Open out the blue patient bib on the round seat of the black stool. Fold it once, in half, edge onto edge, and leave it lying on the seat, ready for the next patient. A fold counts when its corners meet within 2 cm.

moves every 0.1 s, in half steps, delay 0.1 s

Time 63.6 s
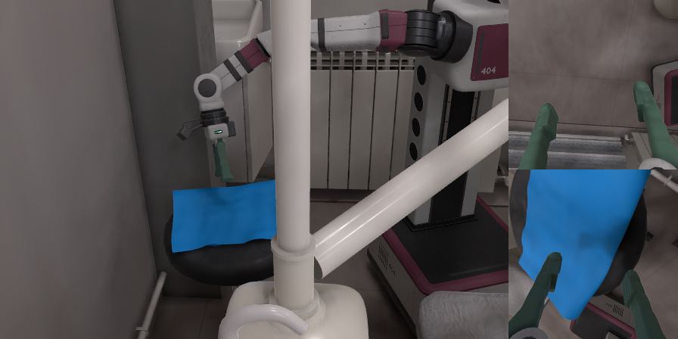C531 R474707578512593466479536591085e520634620 L801688569500600500403500477100e763652615

R515506448532506517500
R518504445528506520500
R518506445521506515500
R514510447514506511500
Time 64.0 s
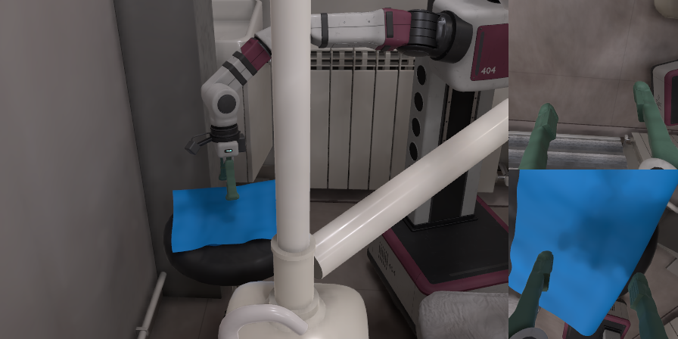C531 R478708566499599489480511597100e519627608 L801688569500600500403500477100e763652615

R510516454510506504500
R508524460508506495500
R506536471507504493500
R505544480505502491500
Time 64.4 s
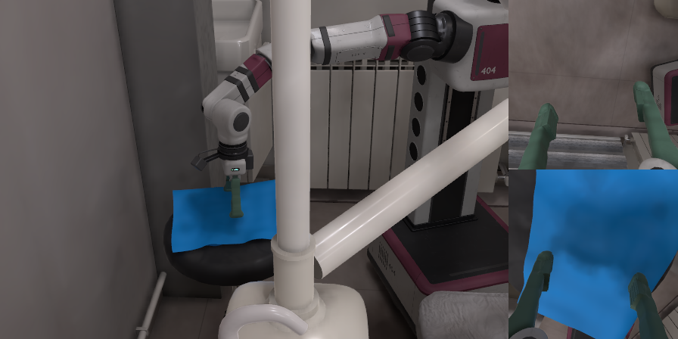C531 R480712556496600497485502599100e520638600 L801688569500600500403500477100e763652614

R503538488503500495500
R503524495
R501510498
R500502500500500500500
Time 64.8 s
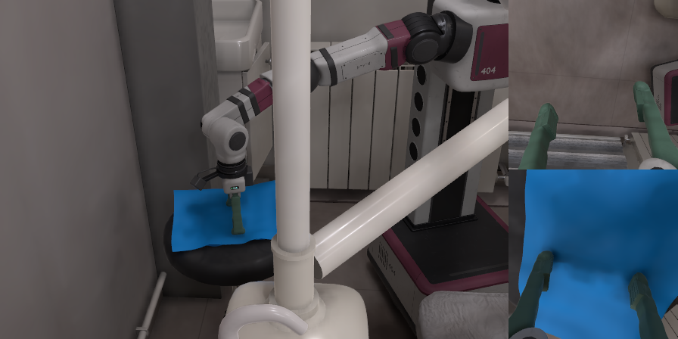C531 R481720553500600500486500599100e522648593 L801688569500600500403500477100e763652614

hold
hold
R500500504
R499502509
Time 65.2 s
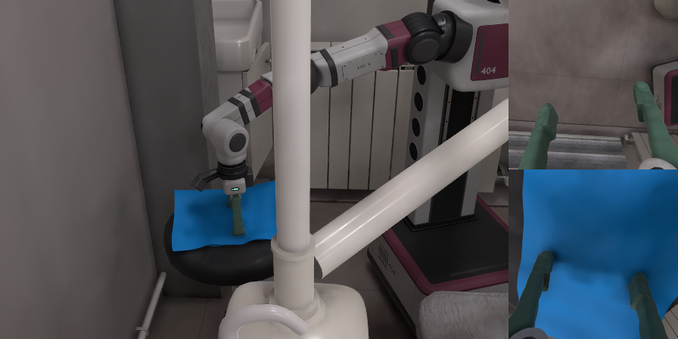C531 R481720553500600500486500599100e522649592 L801688569500600500403500477100e763652614

R500502512
R501500510
hold
R501500503
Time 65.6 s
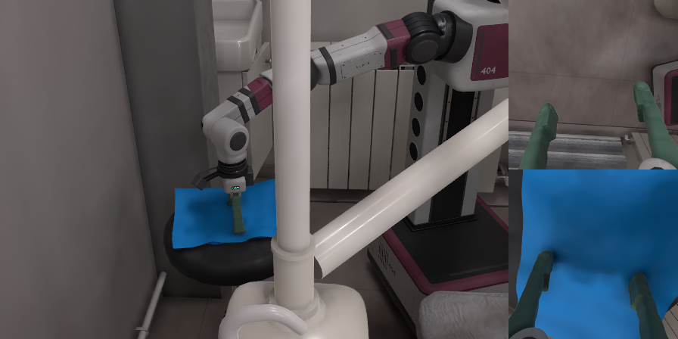C531 R481720555500600500486500599100e522648595 L801688569500600500403500477100e763652614

hold
hold
R500504500
R500508500
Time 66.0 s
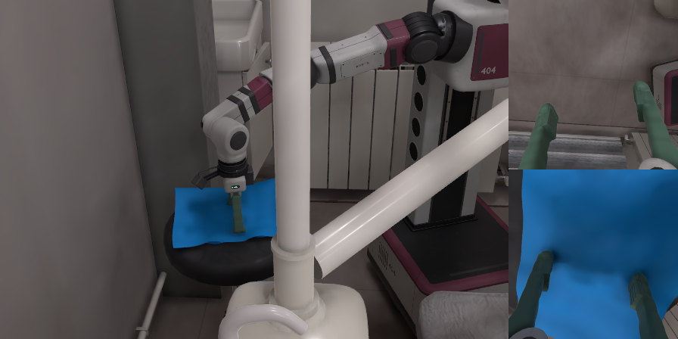C531 R481720555500600500486500599100e522648595 L801688569500600500403500477100e763652614

R500506504
R499504509
R500504512
R500504512
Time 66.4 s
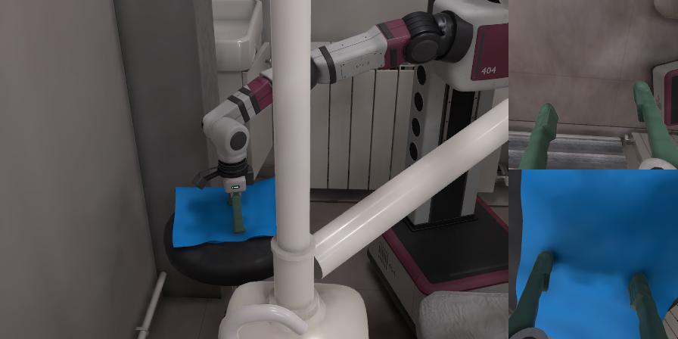C531 R481721556500600500486500599100e522648596 L802689569500600500403500477100e763652614

hold
hold
hold
R501492503
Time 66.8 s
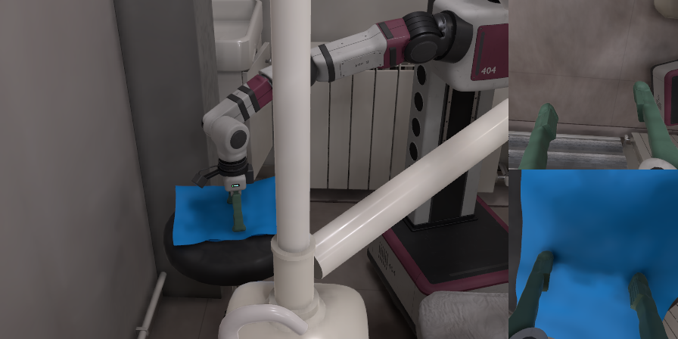C531 R481721557500600500486500599100e521647597 L801689569500600500403500477100e763652614

R499476506498498499490
R495462511493498500490
R497456520488500500460
R495466530485502498460
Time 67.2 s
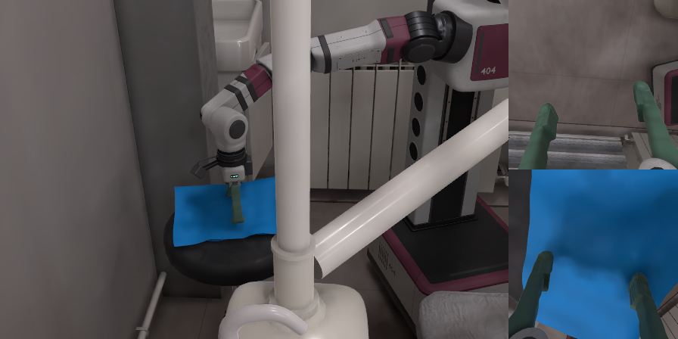C531 R481715559500600497485503599098e520642601 L801688569500600500403500477100e763652614

R490478539483502497460
R483486551481502493460
R479490560475502487461
R480496563469500486500
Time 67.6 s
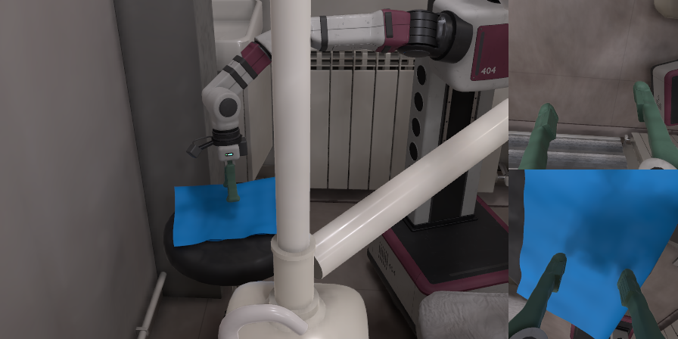C531 R478710569504599483486517598066e519630610 L801688569500600500403500477100e763652614

R483504562467498489500
R484514563465500495500
R488522561467502501500
R497534538481504505500
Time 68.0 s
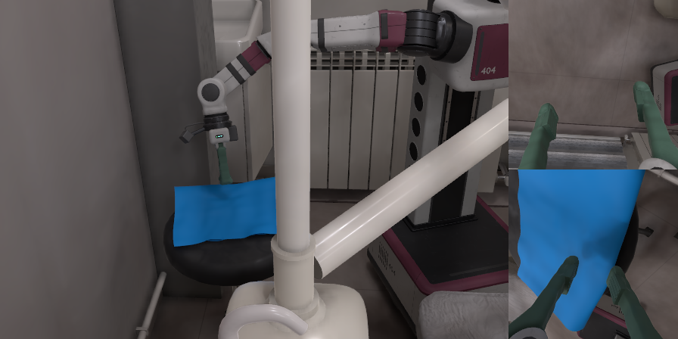C531 R474712583510591459488542590040e520636624 L801688569500600500403500477100e763652614

R506540509494504506500
R506532490
R504518486
R501508494
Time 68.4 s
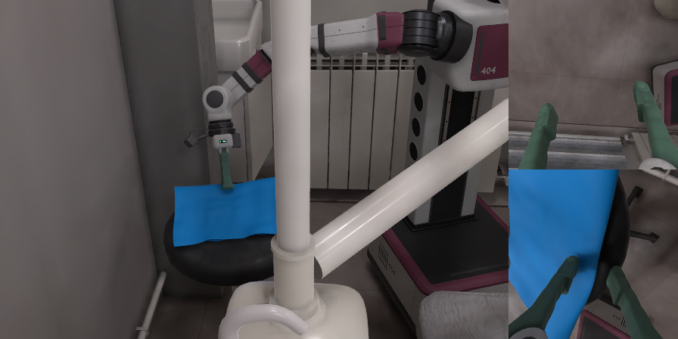C531 R475719585507588453489547587040e522643629 L801688569500600500403500477100e763652615

R501502498
hold
hold
R501502494500500500496
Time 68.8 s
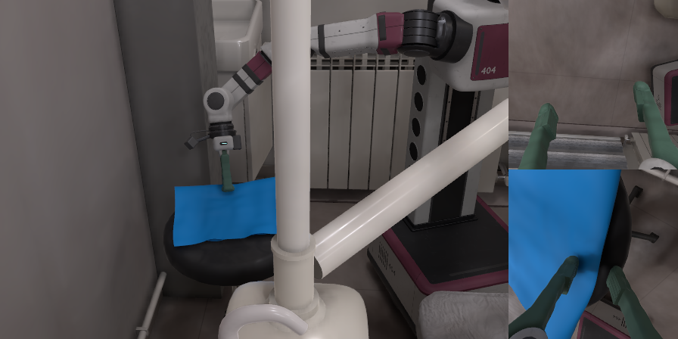C531 R475719585506588454489547588040e522643629 L801688569500600500403500477100e763652614

R502504489500500500460
hold
hold
R502504489
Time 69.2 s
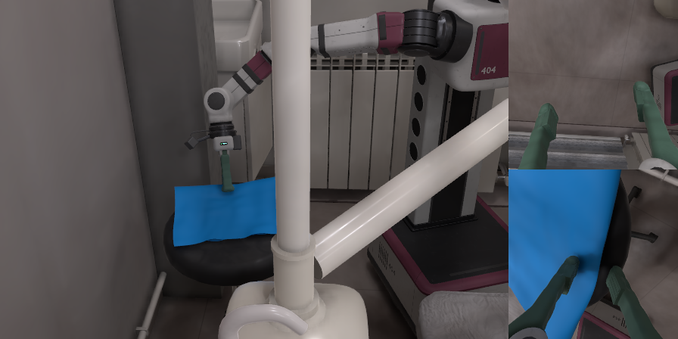C531 R475719585506589454489546588037e522643629 L801688569500600500403500477100e763652614

hold
hold
hold
hold
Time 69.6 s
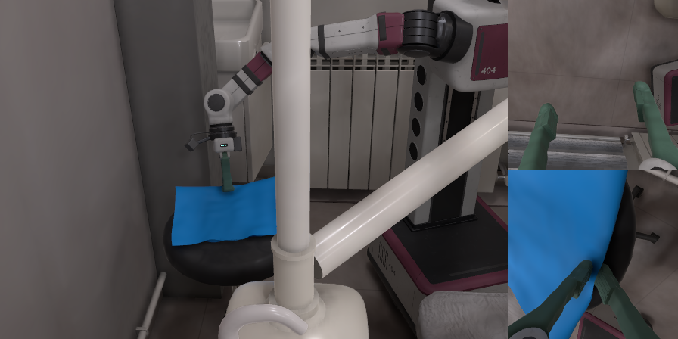C531 R476720583506589454488546588002e522643628 L802688569500600500403500476100e763652615

hold
R499500502 L499500497
R498500503 L498500496
R500500504
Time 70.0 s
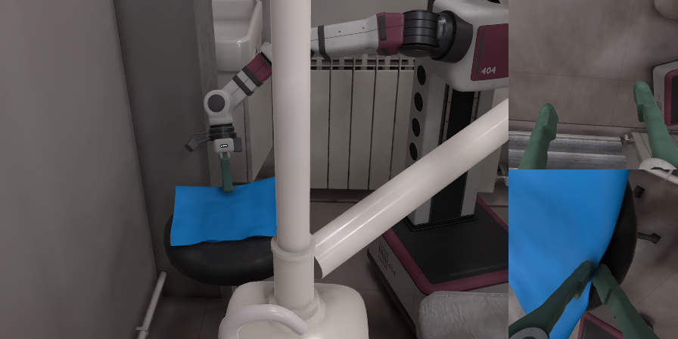C531 R476720583506588454489547588001e522644628 L802688569500600500403500477100e763652615

hold
L500500500
hold
hold
